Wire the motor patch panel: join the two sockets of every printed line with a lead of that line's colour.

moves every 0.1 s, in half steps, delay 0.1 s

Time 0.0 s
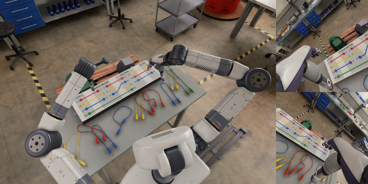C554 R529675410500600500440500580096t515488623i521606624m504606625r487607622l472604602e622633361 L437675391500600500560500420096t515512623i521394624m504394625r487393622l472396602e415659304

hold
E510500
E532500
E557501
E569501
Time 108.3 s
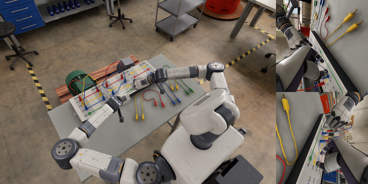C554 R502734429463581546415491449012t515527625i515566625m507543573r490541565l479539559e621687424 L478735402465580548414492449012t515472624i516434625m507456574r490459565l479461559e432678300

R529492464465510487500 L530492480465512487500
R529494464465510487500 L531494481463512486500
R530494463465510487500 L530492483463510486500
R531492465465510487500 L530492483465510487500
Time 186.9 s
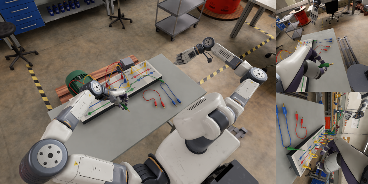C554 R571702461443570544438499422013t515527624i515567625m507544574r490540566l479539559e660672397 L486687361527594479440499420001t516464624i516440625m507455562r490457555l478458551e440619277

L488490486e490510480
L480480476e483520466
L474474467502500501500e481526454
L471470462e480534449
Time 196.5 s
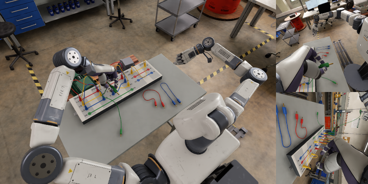C554 R571702461444570544438499422013t515527624i515567625m507544574r490540566l479539559e660672397 L476645358526593476431500427001t516464623i516440625m507455562r490457555l478458551e437624277

L465562514495500497500
L466564500496502495500
L463566486496504495500
L463568476493506495500
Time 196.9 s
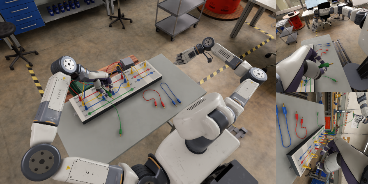C554 R571702461443570544438499422013t515527624i515567625m507544574r490540566l479539559e660672397 L468659360529591472431500428001t516464623i516440625m507455562r490457555l478458551e433631279

L464568474493506495500
L466570476495506494500
L466570476495504494500
L464570474493504495500e488528489
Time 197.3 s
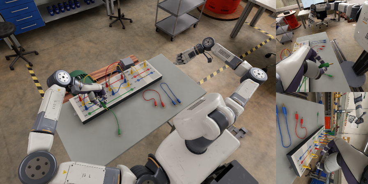C554 R571702461443570544438499422013t515527624i515567625m507544574r490540566l479539559e660672397 L460674355532589467428500431001t516464623i516440625m507455562r490457555l478458551e429639276

L464570474493506495500
L464570474493506495500
L463570476493504495500
L466570476493504495500
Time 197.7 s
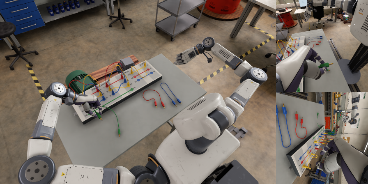C554 R571702461443570544438499422013t515527624i515567625m507544574r490540566l479539559e660672397 L454687349534586462425500434001t516464623i516440625m507455562r490457555l478458551e426646274

L471570472495506494500
L479572468496504495500
L486570465495504497500
L491570461495504497500
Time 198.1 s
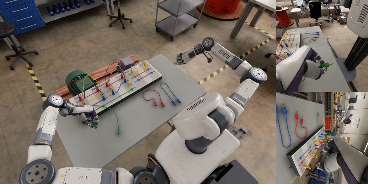C554 R571702461444570544438499422013t515527624i515567625m507544574r490540566l479539559e660672397 L447705342536583457423500436001t516464623i516440625m507455562r490457555l478458551e424654272

L492572460495502497500e497522480
L494570461497502498500
L495570459497502498500
L495572459495502497500
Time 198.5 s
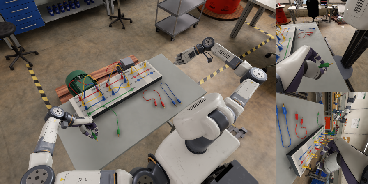C554 R571702461443570544438499422013t515527624i515567625m507544574r490540566l479539559e660672397 L446720333537580453422500438001t516464623i516440625m507455562r490457555l478458551e423659268

L494568464497504498500e497540488
L495542477498502499500
hold
hold
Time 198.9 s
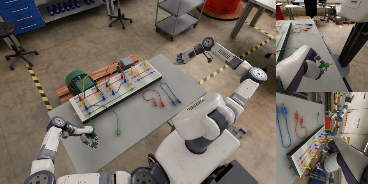C554 R571702461444570544438499422013t515527624i515567625m507544574r490540566l479539559e660672397 L444732327538578451421500439001t516464623i516440625m507455562r490457555l478458551e422666265

hold
hold
hold
L497530483498502499500
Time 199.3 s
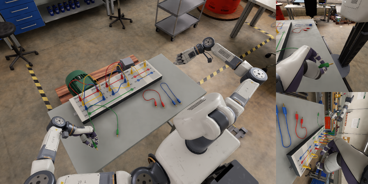C554 R571702461443570544438499422013t515527624i515567625m507544574r490540566l479539559e660672397 L445731327538578451421500439001t516464623i516440625m507455562r490457555l478458551e422666265

L495556469497502498500
L496556468497502498500
L496540478
L498522486498500499500
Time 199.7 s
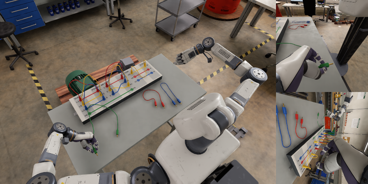C554 R571702461444570544438499422013t515527624i515567625m507544574r490540566l479539559e660672397 L444740322538577449420500440001t516464623i516440625m507455562r490457555l478458551e422670264

L499508494
L500502500
hold
hold
L504520508499504502500
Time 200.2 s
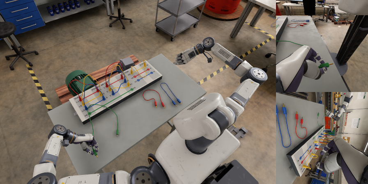C554 R571702461443570544438499422013t515527624i515567625m507544574r490540566l479539559e660672397 L444743320539576449420500440001t516464623i516440625m507455562r490457555l478458551e422671264

L508540516498508503500
L507550517498508503500
L504554515499506504500
L503544507
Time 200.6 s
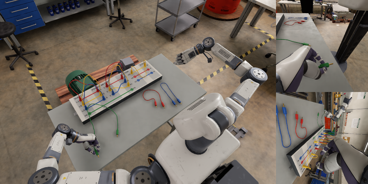C554 R571702461444570544438499422013t515527624i515567625m507544574r490540566l479539559e660672397 L445750323535576446418498443001t516464623i516440625m507455562r490457555l478458551e422673270

L502530501
L500516500
L500508500t500493498i501508498
Lt500498499i500503499
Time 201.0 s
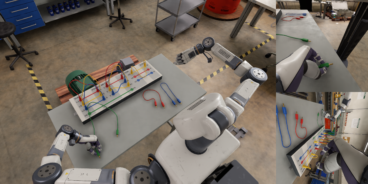C554 R571702461444570544438499422013t515527624i515567625m507544574r490540566l479539559e660672397 L445757324534577446417497444001t516464623i516440625m507455562r490457555l478458551e422676274

Lt500501500i500499500
Lt500503500i500497500
Lt500504500i499495500
hold
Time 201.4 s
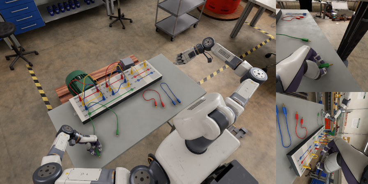C554 R571702461443570544438499422013t515527624i515567625m507544574r490540566l479539559e660672397 L445757324534577446417497444004t515466624i516438625m507455562r490457555l478458551e422677274

Lt500504500i500498500m500500502r500501502l500501501
Lt500503501i500499500m500501507r500502506l501502505
L500498500t500503501i500499500m500501505r500502504l501501504
L500488500m499501507r500501507l500500504
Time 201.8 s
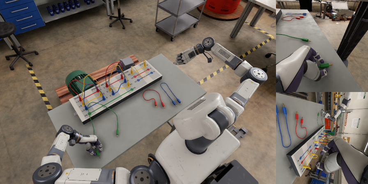C554 R571702461444570544438499422013t515527624i515567625m507544574r490540566l479539559e660672397 L445757324534577446417497444010t515470624i515435625m507456565r490458558l478460552e422677274

L497474500m499500505l500501504
L485454507t500501500m500500505r500501505l501501504
L476442513r500500502l501501503e499474502
L476452513m500500502r500500501
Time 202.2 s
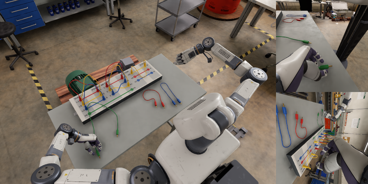C554 R571702461443570544438499422013t515527624i515567625m507544574r490540566l479539559e660672397 L444752324534577446417497445012t515472625i515433625m506457572r490460565l478461558e422674272

L484474508
L492490504
L496496502
hold
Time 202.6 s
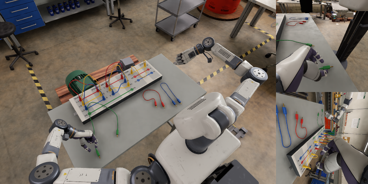C554 R571702461443570544438499422013t515527624i515567625m507544574r490540566l479539559e660671397 L440745326534577446417497444013t515473624i515433625m506457574r490460566l479461559e422671273

hold
hold
L502500504503500500500
L508500513508500499500
L517502527516500494500
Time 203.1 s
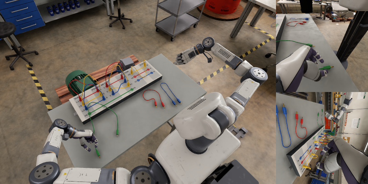C554 R571702461444570544438499422013t515527624i515567625m507544574r490540566l479539559e660671397 L440745327534578447417498444013t515473624i515433625m506457574r490460566l479461559e422671273

L527500541525500493500
L535498554533498492500e499504504
L543494567541496490500e500502503
L551488581549494491500e500510503
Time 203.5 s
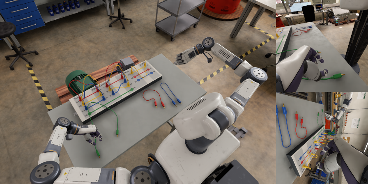C554 R571702461444570544438499422013t515527624i515567625m507544574r490540566l479539559e660671397 L447745338539585464418514445013t515473624i515433625m506457574r490460566l479461559e422672274

L555480591553492491500e500514503
L557472600559488490500e501514506
L558462605563484491500e501518506
L555450608563480494500e501520506
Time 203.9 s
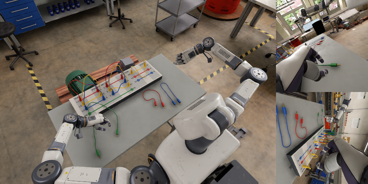C554 R571702461443570544438499422013t515527624i515567625m507544574r490540566l479539559e660672397 L459740360546589503423541451013t515473624i515433625m506457574r490460566l479461559e422675276

L549440607562476495500e502526501
L541434604558470498500e502524504
L533428598554464500500e502522504
L524430586548460502500e503528502
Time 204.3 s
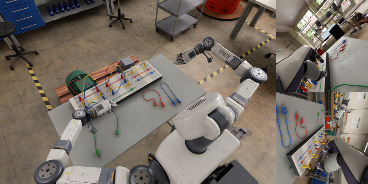C554 R571702461444570544438499422013t515527624i515567625m507544574r490540566l479539559e660671397 L469726384542576549432563461013t515473624i515433625m506457574r490460566l479461559e422679277

L514436574540458506500e504532501
L503444561530458509500e504530501
L499454546520458514500e504530501
L497468532510462517500e504530501
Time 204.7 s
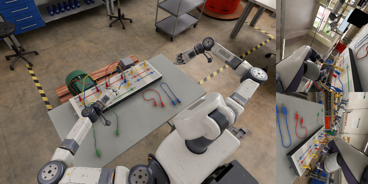C554 R571702461444570544438499422013t515527624i515567625m507544574r490540566l479539559e660671397 L470713401519562576441569459013t515473624i515433625m506457574r490460566l479461559e423684278

L496480517502466518500e506530499
L499492502493470520500e506530499
L503504485484478523500e507532497
L507512476478484524500e506528499
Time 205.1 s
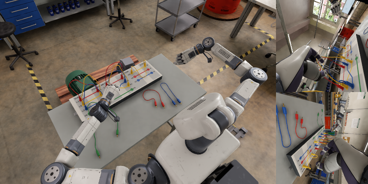C554 R571702461444570544438499422013t515527624i515567625m507544574r490540566l479539559e660671397 L469709403491564577443560444013t515473624i515433625m506457574r490460566l479461559e424690278

L512518467475492524500e506522499
L515520459474498526500e507522500
L518522451473504525500e507520497
L520522448473510525500e506518499
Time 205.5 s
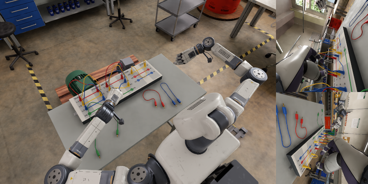C554 R571702461443570544438499422013t515527624i515567625m507544574r490540566l479539559e660672397 L471713396477572565438540433013t515473624i515433625m506457574r490460566l479461559e425695278

L519518450474512523500e504516501
L518516451476514520500e504514501
L515514454478514516500e504512498
L512512459482514514500e504510498
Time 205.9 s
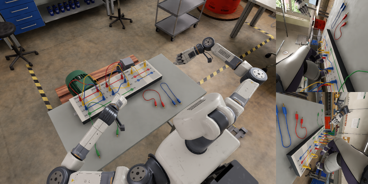C554 R571702461443570544438499422013t515527624i515567625m507544574r490540566l479539559e660672397 L475718383468580552426513434013t515473624i515433625m506457574r490460566l479461559e427699278

L512508467486512512500e503508500
L509508474489510509500e502506501
L504504483492506504500e502504501
L501502491496502502500
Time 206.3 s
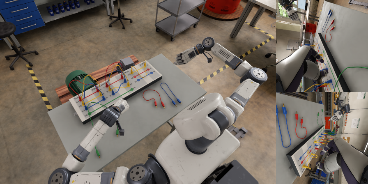C554 R571702461444570544438499422013t515527624i515567625m507544574r490540566l479539559e660672397 L477719376466582547420501440013t515473624i515433625m506457574r490460566l479461559e427701277

hold
L500500500
hold
hold
R493504490495502497500 L503502502494502498500
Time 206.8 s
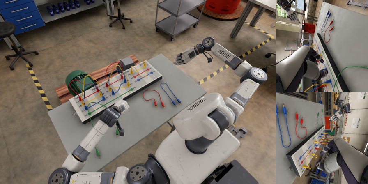C554 R571702461443570544438499422013t515527624i515567625m507544574r490540566l479539559e660672397 L477719375466582546420500440013t515473624i515433625m506457574r490460566l479461559e427701277

R482510477490504493500 L504506505488504496500
R468518462484506488500 L507510507481508492500
R457524447476508483500 L512514511474512489500
R451528438472510480500 L513514512469512488500
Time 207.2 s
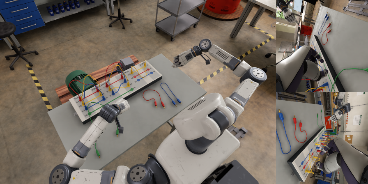C554 R567705454450577539435496424013t515527624i515567625m507544574r490540566l479539559e659672397 L479721376471588538417497444013t515473624i515433625m506457574r490460566l479461559e427701281

R448530436471512479500 L513516512467514488500
R447532433469512478500 L515518513467514488500
R446532432468512480500 L514518515468514487500
R446532434470510481500 L514518515468512487500
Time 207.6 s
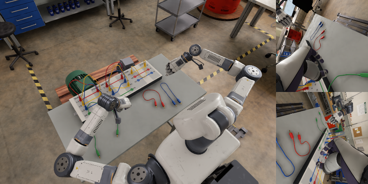C554 R556712439466591524428491431013t515527624i515567625m507544574r490540566l479539559e655672401 L482725378483597518411492454013t515473624i515433625m506457574r490460566l479461559e429700292

R446532434471510479500e461494531 L515518513465512487500e510500534
R448532436471512479500 L515518513467514488500e524500559
R447532433471512479500 L514518515467514488500
R449532434468512480500 L515520513467514488500
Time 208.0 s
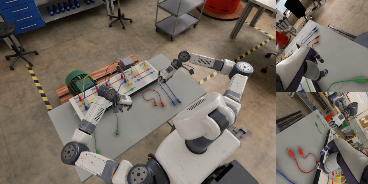C554 R545720424482598505421489440013t515527624i515567625m507544574r490540566l479539559e646672408 L486729380493600494406491466013t515473624i515433625m506457574r490460566l479461559e434699304

R448532436468510480500e445502532 L512520514467514488500
R451532441471510479500e445500529 L511522513467514488500
R455528446471512479500e444502526 L510524510467512488500
R461524452471512479500 L510524510467512488500
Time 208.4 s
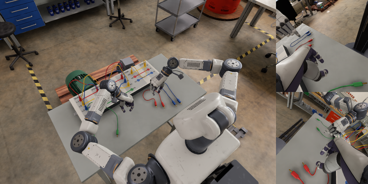C554 R536726411496599485415489448013t515527624i515567625m507544574r490540566l479539559e635673414 L489733382499596472403492477013t515473624i515433625m506457574r490460566l479461559e441700317

R463522459470512481500 L509524511468514487500
R465524460470512481500 L509524511469514488500e544488551
R466524461471512479500 L509522509473512490500e541482549
R466524461471510479500 L505514506480508493500e532486535
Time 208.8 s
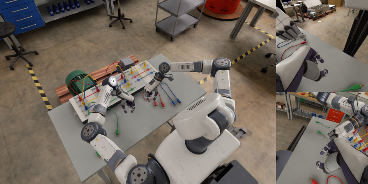C554 R527731400511591460409493459013t515527624i515567625m507544574r490540566l479539559e623675419 L491739383504585447401498489013t515473624i515433625m506457574r490460566l479461559e450701329

R467524460472510480500 L503508502488504496500e519492521
R471520465476510483500 L502504501494502498500
R479514475479508488500
R489510485487504493500
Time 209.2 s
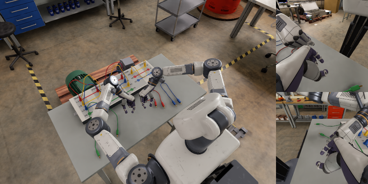C554 R521736391519579442406499467013t515527624i515567625m507544574r490540566l479539559e613678421 L492740384505580440400500492013t515473624i515433625m506457574r490460566l479461559e455698334

R496504492495502497500
hold
hold
hold
B500496500
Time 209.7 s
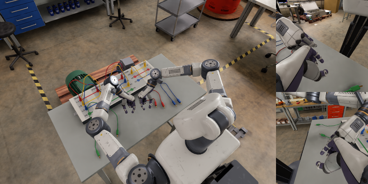C554 R520736389520576439405500468013t515527624i515567625m507544574r490540566l479539559e610680421 L492740384505580440400500492013t515473624i515433625m506457574r490460566l479461559e455698334

B500487500
B500473500
R505502503 B500459500
B501448500
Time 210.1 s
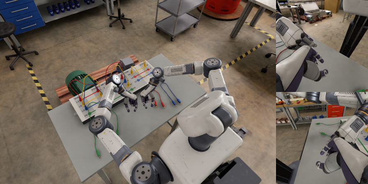C554 R525736393521577439405501468013t515527624i515567625m507544574r490540566l479539559e615680424 L497740387506580440400501492013t515473624i515433625m506457574r490460566l479461559e460698337

B501442499
B501440499
B501442500
B501447500
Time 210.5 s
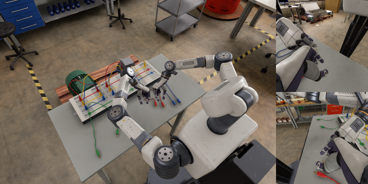C554 R546737409520576439405500469013t515527624i515567625m507544574r490540566l479539559e634680439 L519740403505580440400500492013t515473624i515433625m506457574r490460566l479461559e479699352

B501455500
B501467500
B500481500
hold
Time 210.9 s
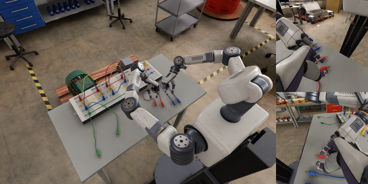C554 R561737420520576439405500469013t515527624i515567625m507544574r490540566l479539559e650680451 L533740414505580440400500492013t515473624i515433625m506457574r490460566l479461559e495698364

hold
hold
hold
hold
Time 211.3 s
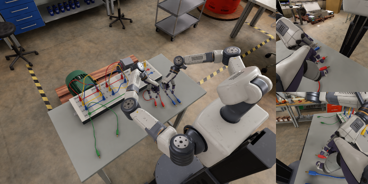C554 R560736419520577439405500469013t515527624i515567625m507544574r490540566l479539559e651680451 L532740413505580440400500492013t515473624i515433625m506457574r490460566l479461559e497698364

hold
hold
hold
hold
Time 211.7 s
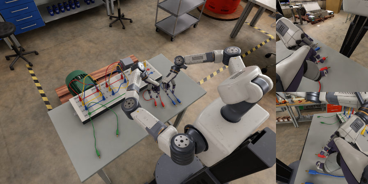C554 R561736420520577439405500469013t515527624i515567625m507544574r490540566l479539559e652680451 L533740414505580440400500492013t515473624i515433625m506457574r490460566l479461559e497698365

hold
L507516500500498500500e500500500
L513536499500496500500e500502500
L517554497500494500500e504516498
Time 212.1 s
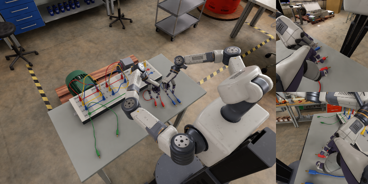C554 R561736420520577439405500469013t515527624i515567625m507544574r490540566l479539559e652680451 L534741414505580440400500492013t515473624i515433625m506457574r490460566l479461559e497698364

L520564497500494500500e511528495
L515560496
L508546496502498501500
L502528497
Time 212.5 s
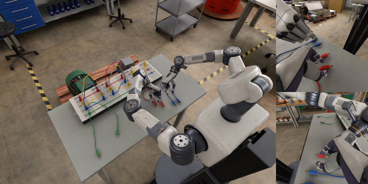C554 R561736420520577439405500469013t515527624i515567625m507544574r490540566l479539559e652680451 L538755413507580440401500488013t515473624i515433625m506457574r490460566l479461559e499703364

L501512498
hold
L501502498
Lt499495500i500505500
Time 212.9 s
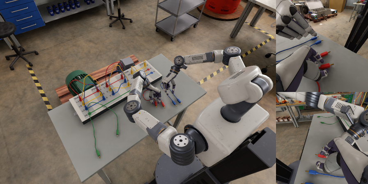C554 R561736420520577439405500469013t515527624i515567625m507544574r490540566l479539559e652680451 L538758413507580440401500488013t516473625i515433625m506457574r490460566l479461559e499705364

hold
Lt499494500i500505500
Lt499495500i501505500
Lt499495500i501505500
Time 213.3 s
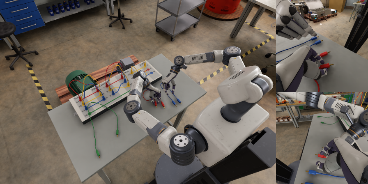C554 R561736420520577439405500469013t515527624i515567625m507544574r490540566l479539559e652680451 L538758413507580441401500488006t516468625i515438626m506457574r490460566l479461559e499705363

Lt499494498i501506498
Lt500484495i502514495m500500498r500500498l500499498
Lt501477491i503521491m500500497r500500497
L500498500t500483494i502515494m500500497l501500497
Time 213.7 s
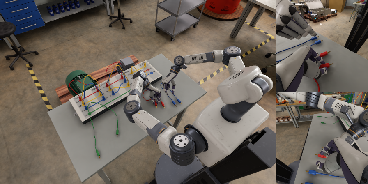C554 R561736420520577439405500469013t515527624i515567625m507544574r490540566l479539559e652680451 L538758413507580440401500488001t517465624i516442625m506457573r490460565l479460558e499705363

L497488500t500485495i502513495m500500497r500500497l501499498
R497502500 L491476496t500489497i502510497m500500497r500500497l501499498
R485518497 L469464485m500500497l500500498
R471536492 L447456474m500500497r500500497l500500498
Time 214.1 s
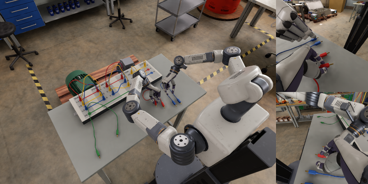C554 R560737420520577439405500469013t515527624i515567625m507544574r490540566l479539559e651680451 L536754412507580441401500488001t516465624i516442625m506456569r490459561l479459555e498704363

R459550488500502500500 L438460473m500500497l500500498
R457552489 L446470476e464480474
R473534493 L469486485m500500497r500499498l500499498
R491514499
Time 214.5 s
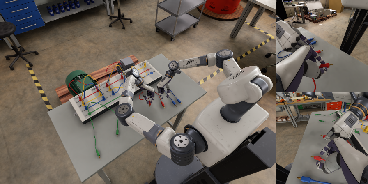C554 R552747417520576438405500469013t515527624i515567625m507544574r490540566l479539559e643686451 L524747407507580441401500487001t515465624i516441625m506456566r490460559l479460553e489700356

R500502500
Lt502489496m500499498r499499499l500499499
hold
hold
